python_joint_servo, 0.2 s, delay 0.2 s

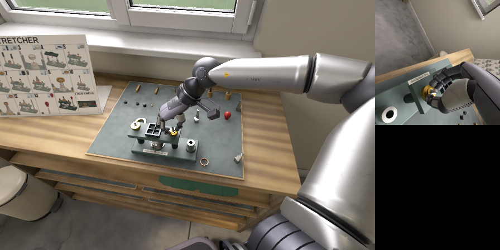R joints 136 53 43 112 140 48 130, 435 -95 930, 0 -2 -100, 16 99 -2, 14, tips 11 27 103, 20 53 105, 5 55 104, -8 35 50. Torso joints 682. Base. Head -20 51. Camera 120 -27 1349, 59 -21 -78, -34 -94 0
arm.servo_j([2.382, 0.925, 0.752, 1.952, 2.443, 0.837, 2.267])
arm.gripper.move(0.014)
arm.move_thumb(0.011, 0.027, 0.103)
arm.move_index(0.020, 0.053, 0.105)
arm.move_middle(0.005, 0.055, 0.104)
arm.move_ring(-0.008, 0.035, 0.050)
torso.move(0.682)
base.move(0.000, 0.000, 0.000)
head.move(-0.351, 0.895)

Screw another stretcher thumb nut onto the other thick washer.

arm.servo_j([2.468, 0.939, 0.661, 2.033, 2.368, 0.703, 2.480])
arm.gripper.move(0.001)
arm.move_thumb(0.013, 0.032, 0.102)
arm.move_index(0.019, 0.051, 0.105)
arm.move_middle(0.005, 0.051, 0.104)
